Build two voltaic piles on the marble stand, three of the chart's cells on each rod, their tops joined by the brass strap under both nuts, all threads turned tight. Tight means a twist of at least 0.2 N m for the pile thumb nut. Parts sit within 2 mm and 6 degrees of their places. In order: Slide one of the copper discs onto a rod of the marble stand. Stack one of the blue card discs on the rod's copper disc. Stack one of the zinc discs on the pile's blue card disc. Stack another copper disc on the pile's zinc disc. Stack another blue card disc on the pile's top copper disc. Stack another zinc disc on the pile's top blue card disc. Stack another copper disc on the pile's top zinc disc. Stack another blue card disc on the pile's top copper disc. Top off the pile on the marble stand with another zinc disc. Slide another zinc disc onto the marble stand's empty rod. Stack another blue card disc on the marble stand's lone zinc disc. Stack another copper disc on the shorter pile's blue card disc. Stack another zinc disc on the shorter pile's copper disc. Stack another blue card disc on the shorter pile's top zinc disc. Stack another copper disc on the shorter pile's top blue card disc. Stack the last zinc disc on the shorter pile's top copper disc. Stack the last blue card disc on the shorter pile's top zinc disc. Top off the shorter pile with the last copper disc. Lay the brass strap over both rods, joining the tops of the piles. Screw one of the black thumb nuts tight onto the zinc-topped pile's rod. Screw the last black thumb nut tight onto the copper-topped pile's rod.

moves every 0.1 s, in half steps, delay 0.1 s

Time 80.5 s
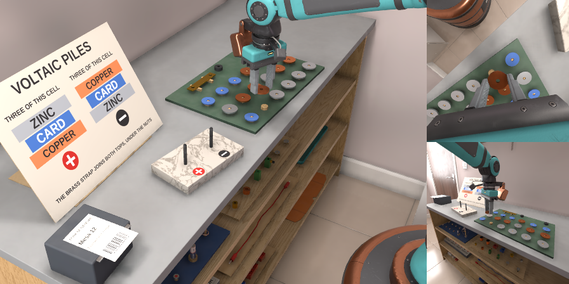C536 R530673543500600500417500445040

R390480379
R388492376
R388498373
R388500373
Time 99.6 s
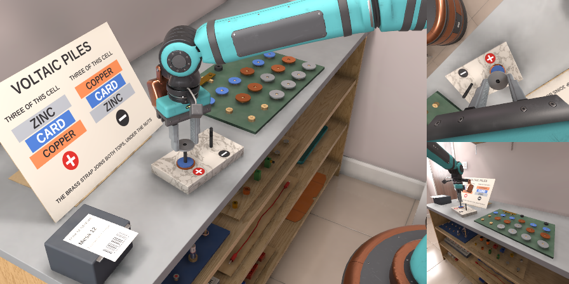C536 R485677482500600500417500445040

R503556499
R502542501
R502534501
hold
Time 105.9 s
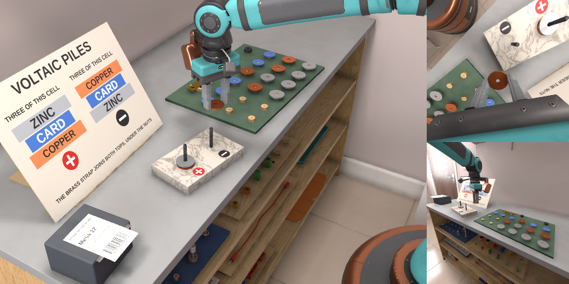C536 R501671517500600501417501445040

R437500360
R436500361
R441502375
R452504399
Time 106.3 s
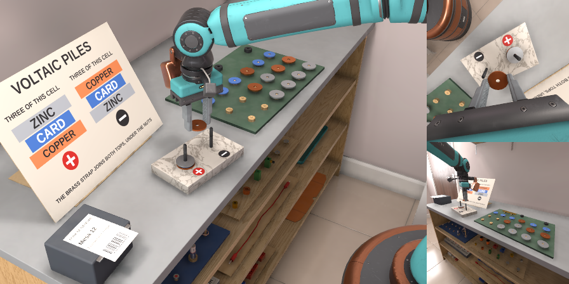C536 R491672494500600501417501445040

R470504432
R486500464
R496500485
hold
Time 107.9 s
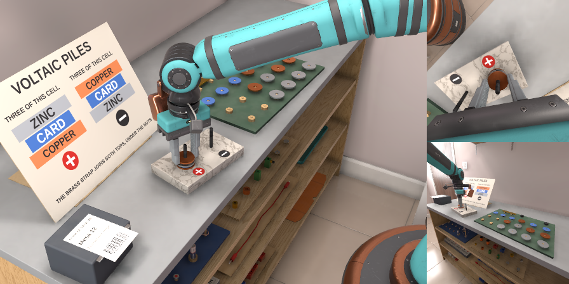C536 R485686483500600500417500445040

hold
hold
hold
R503498499500500500518
hold
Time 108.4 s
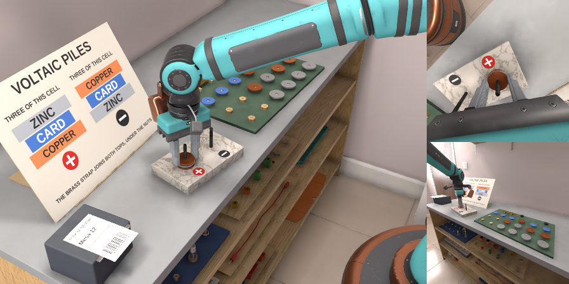C536 R485686483500600500417500445041

hold
hold
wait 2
R502472501
R501446510
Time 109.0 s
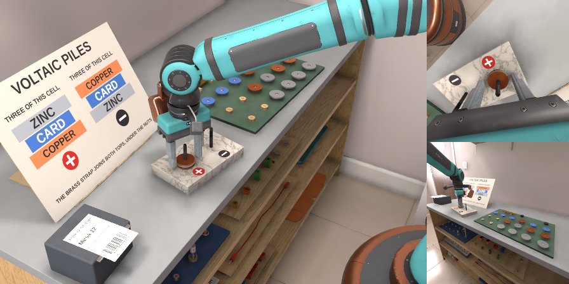C536 R485686482500600500417500445058

R495422540
R491416578500500500491
R489436618
R491464643
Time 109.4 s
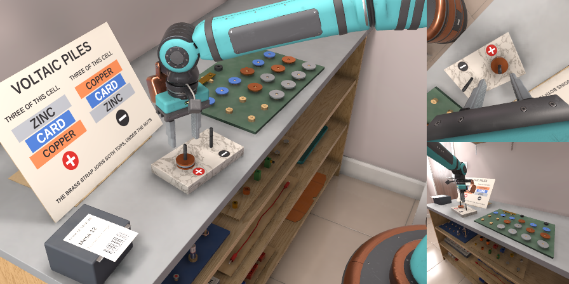C536 R484674490500600500417500445049

R502486657
R510496663
R523496661
R533498661502500501500
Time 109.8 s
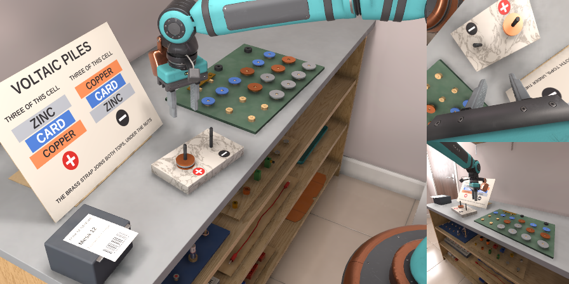C536 R484672515500600499417500445049

R546498658
R556504655
R563524645
R562548627
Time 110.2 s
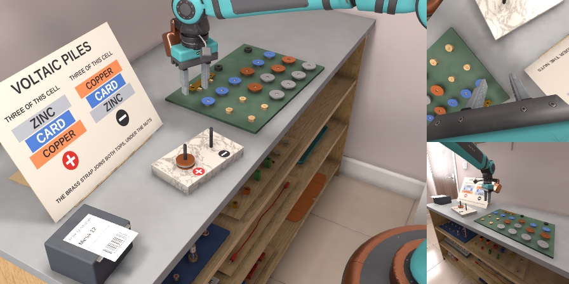C536 R492673544500600499417499445049

R547566589
R532570550
R516550520
hold
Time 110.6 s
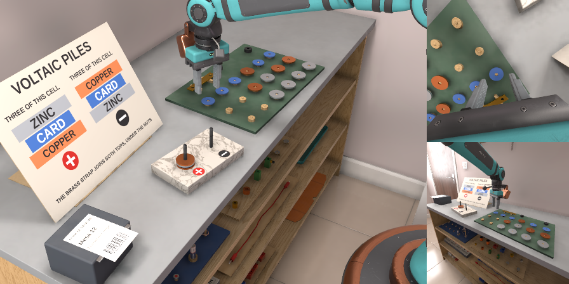C536 R498684556500600499417500445049

hold
hold
hold
R502510501
R502520501
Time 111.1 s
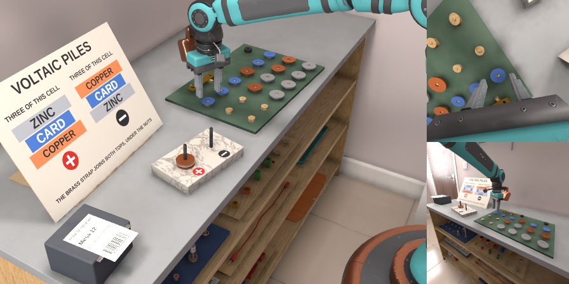C536 R498685556500600500417500445049

R502528501
R503528499
R503522499
R503514499
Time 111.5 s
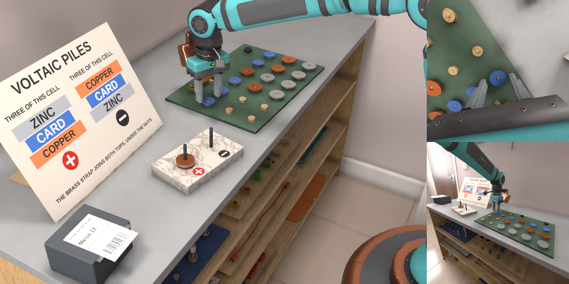C536 R498690556500600500417500445049

hold
hold
hold
R503498499500500500460
R503498499500500500460
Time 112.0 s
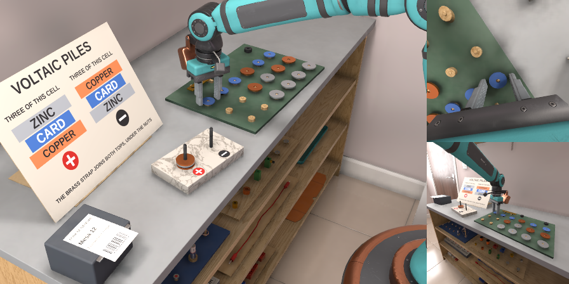C536 R498691556500600500417500445049

R503498499500500500460
R502498501500500500490
R502494501500500500490
R503476499500500500490
R501450496
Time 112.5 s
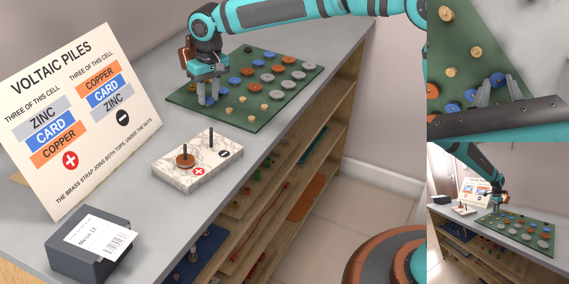C536 R498691556500600500417500445034

R498414477
R494394455
R487404417
R482430385
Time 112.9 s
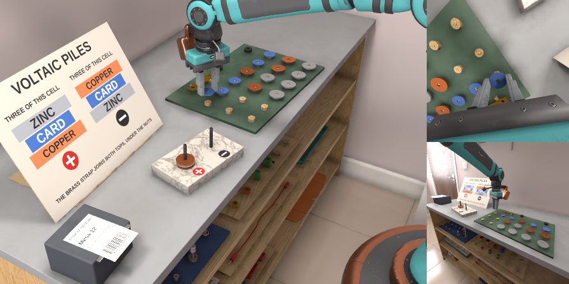C536 R497678552500600500417500445034

R479464361
R477484350
R476494348
R477496346
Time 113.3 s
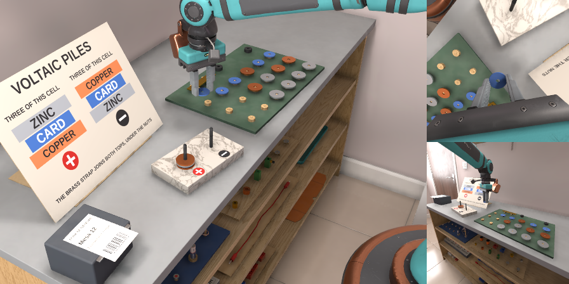C536 R493672530500600501417501445034

R476498348
R476496345
R475498346
R477500350
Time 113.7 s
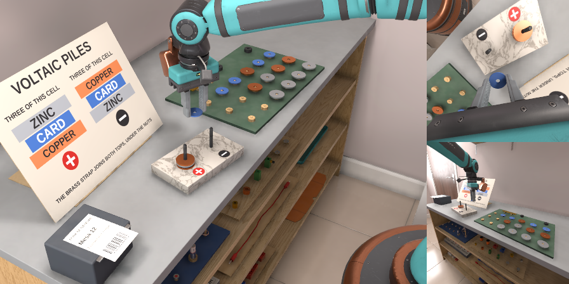C536 R489672508501600501417501445034

R480502374
R486504405
R493504442
hold
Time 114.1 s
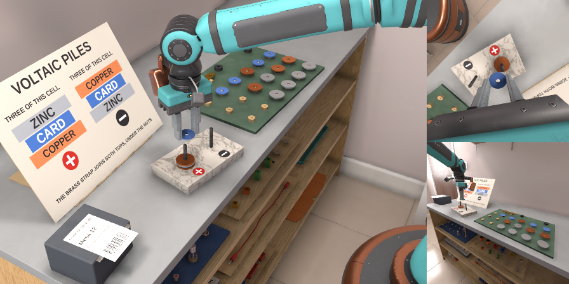C536 R486672486500600501417501445034

hold
hold
hold
R503506499
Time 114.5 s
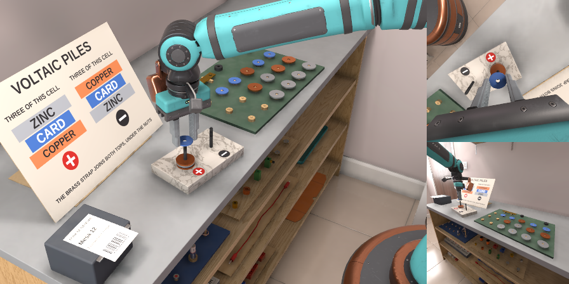C536 R485672483500600500417500445034

R503516499
R503532499
R503544499
R503550499
